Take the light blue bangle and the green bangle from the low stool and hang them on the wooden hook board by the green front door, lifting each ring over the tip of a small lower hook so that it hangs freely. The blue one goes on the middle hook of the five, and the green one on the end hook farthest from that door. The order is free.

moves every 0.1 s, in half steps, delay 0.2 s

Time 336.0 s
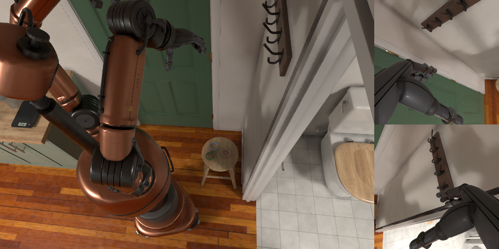C562 R481624364500600500579500562081t513490603i518589604m503590605r489590602e444626291 L435627417499600500422499438080t513510603i518411604m503411605r489410602e355626394

hold
R500502500 L500502500
R500510500e500510500 L500508500e500510500
R500518500e500520500 L500518500e500520500
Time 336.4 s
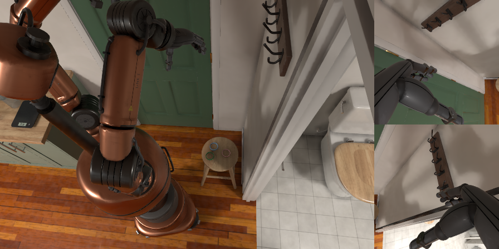C562 R481625364500600500579500562081t513490603i518589604m503590605r489590602e444626290 L435628417499600500422499438080t513510603i518411604m503411605r489410602e354626394

R500526500e500530502 L500528500e502530500
R500536500e500538500 L500536500e500538500
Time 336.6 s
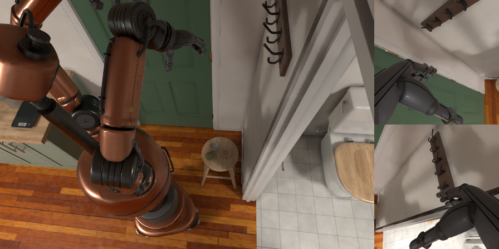C562 R481627364500600500579500562081t513490603i518589604m503590605r489590602e444628290 L435630417499600500422499438080t513510603i518411604m503411605r489410602e354628394

R500544500e500542498 L498544500e498542500
R498552500e497544492 L498552500e492544499
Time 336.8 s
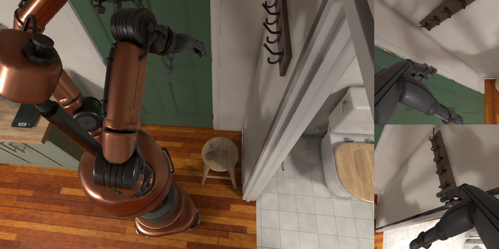C562 R481631364500600500579500562081t513490603i518589604m503590605r489590602e444632290 L435634418499600500422499438080t513510603i518411604m503411605r489410602e354632394

R500550500e497542493 L500550498e494542499
R500542498e498540498 L500542498e500540500
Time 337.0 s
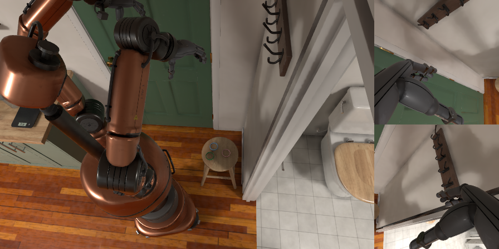C562 R481636364500600500579500562081t513490603i518589604m503590605r489590602e443636290 L435640418499600500422499438080t513510603i518411604m503411605r489410602e354637393

R500538498e500540500 L500538500e500540500
R500540500e500542500 L500540500e500540500
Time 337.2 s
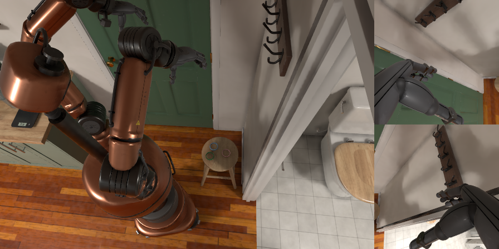C562 R481641364500600500579500562081t513490603i518589604m503590605r489590602e443641289 L435644417499600499422499438080t513510603i518411604m503411605r489410602e353642393

R500538500e502540502 L500538500e502540500
R498538500e500540500 L500540500e500540500
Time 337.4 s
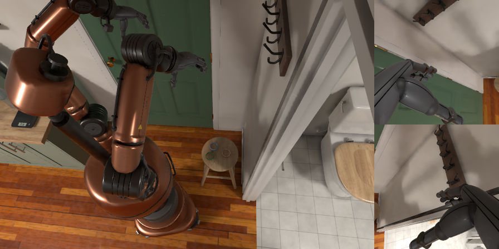C562 R481646364500600500579500562081t513490603i518589604m503590605r489590602e443645289 L435649417499600500422499438080t513510603i518411604m503411605r489410602e353646393

R498538500e500540500 L500540500e500540500
R500538500e500540502 L498538500e502540500
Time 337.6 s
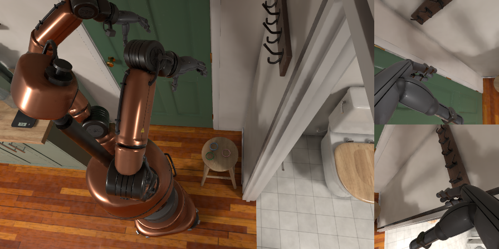C562 R481650364500600500579500562081t513490603i518589604m503590605r489590602e443650289 L435653417499600500422499438080t513510603i518411604m503411605r489410602e353651393

R500540500e500540500 L500538500e500540500
R500540500e500540500 L500540500e500540500
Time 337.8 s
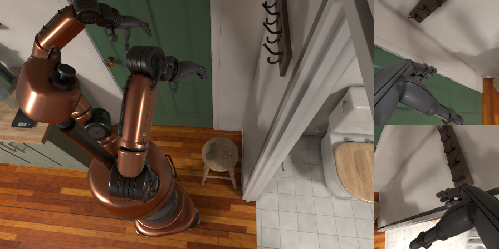C562 R481654364500600500579500562081t513490603i518589604m503590605r489590602e443654289 L435657417499600499422499438080t513510603i518411604m503411605r489410602e353655393

R500540500e500540500 L500540500e500540500
R500538498e500540500 L500538500e502540500
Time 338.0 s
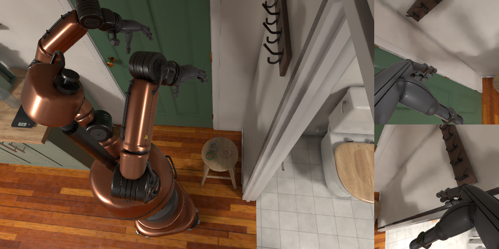C562 R481659364500600500579500562081t513490603i518589604m503590605r489590602e443658289 L435662417499600499422499438080t513510603i518411604m503411605r489410602e353659393

R500540500e500542500 L500540500e500540500
R500540500e500540500 L500540500e500540500
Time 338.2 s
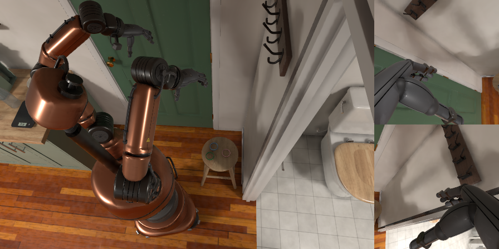C562 R481663364500600500579500562081t513490603i518589604m503590605r489590602e443663289 L435666417499600499422499438080t513510603i518411604m503411605r489410602e353664393

R500540500e500540500 L500540500e500540500
R498538500e500540500 L500538500e500540500
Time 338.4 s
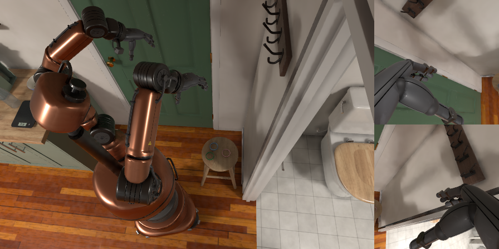C562 R481668364500600500579500562081t513490603i518589604m503590605r489590602e443667289 L435671417499600500422499438080t513510603i518411604m503411605r489410602e353668393

R498538500e500540500 L498538500e500540500
R500538500e500540500 L498538500e500540500
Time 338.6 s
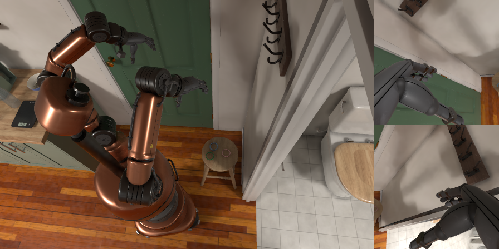C562 R481672364500600500579500562081t513490603i518589604m503590605r489590602e443672289 L435675417499600500422499438080t513510603i518411604m503411605r489410602e353673393

R500538500e500540500 L500538500e500540500
R500538500e500540500 L500538500e502540500
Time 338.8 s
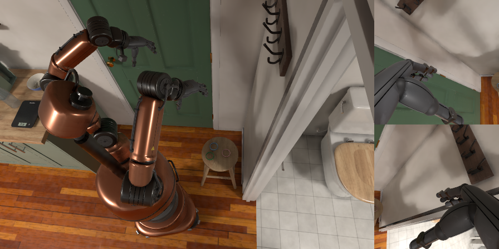C562 R481676364500600500579500562081t513490603i518589604m503590605r489590602e443676289 L435679417499600499422499438080t513510603i518411604m503411605r489410602e353677393

R500536500e502540502 L500536500e502540500
R500530500e503540507 L500532500e506540501
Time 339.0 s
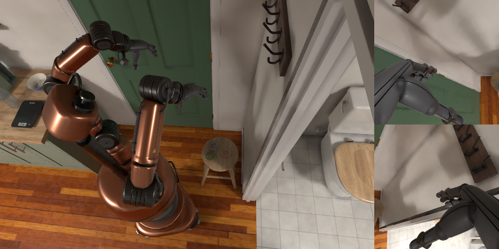C562 R481680364500600500579500562081t513490603i518589604m503590605r489590602e443680289 L435684418499600500422499438080t513510603i518411604m503411605r489410602e353681393

R500522500e503532508 L500522500e508532501
R500514500e501518504 L500512498e504518501
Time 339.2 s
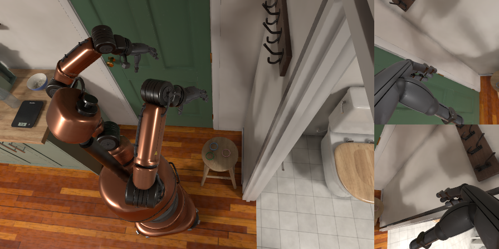C562 R481685364500600500579500562081t513490603i518589604m503590605r489590602e444685290 L435688418499600499422499438080t513510603i518411604m503411605r489410602e354686394

R500504500
hold
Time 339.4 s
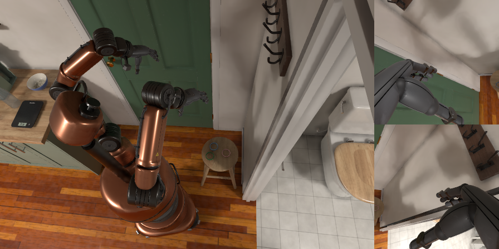C562 R481685364500600500579500562081t513490603i518589604m503590605r489590602e444687291 L435689417499600499422499438080t513510603i518411604m503411605r489410602e355688394

hold
hold
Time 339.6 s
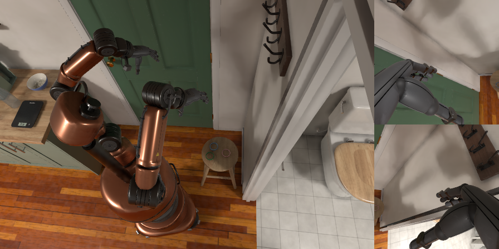C562 R481685364500600500579500562081t513490603i518589604m503590605r489590602e444687291 L435689417499600500422499438080t513510603i518411604m503411605r489410602e355688394

hold
R500502500 L500502500
R500508500e500508500 L500508500e500508500
R500516500e500518500 L498516500e500518500
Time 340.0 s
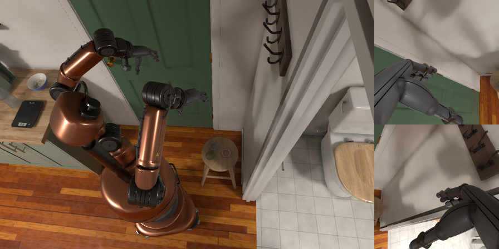C562 R481686364500600500579500562081t513490603i518589604m503590605r489590602e444687290 L435689417499600500422499438080t513510603i518411604m503411605r489410602e355688394

R500526500e500530502 L498526500e502530500
R500534500e500538500 L500534500e502538500
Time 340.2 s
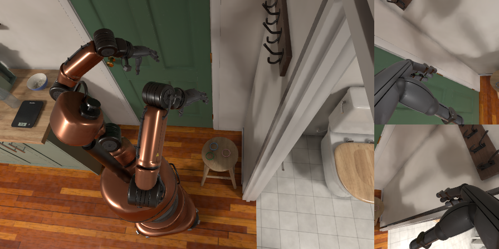C562 R481687364500600500579500562081t513490603i518589604m503590605r489590602e444689290 L435690417499600500422499438080t513510603i518411604m503411605r489410602e354690394

R500544500e500542498 L500544500e500542500
R500550500e499542494 L500550500e494542499
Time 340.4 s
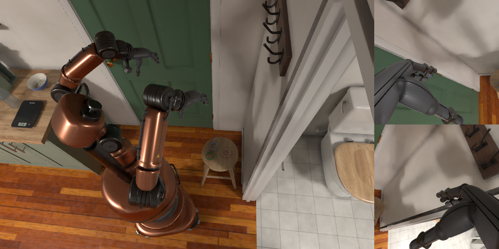C562 R481690364500600500579500562081t513490603i518589604m503590605r489590602e444693290 L435693417499600499422499438080t513510603i518411604m503411605r489410602e355694394

R498550498e497542492 L500552500e492542499
R498544500e499540496 L500546500e498540500
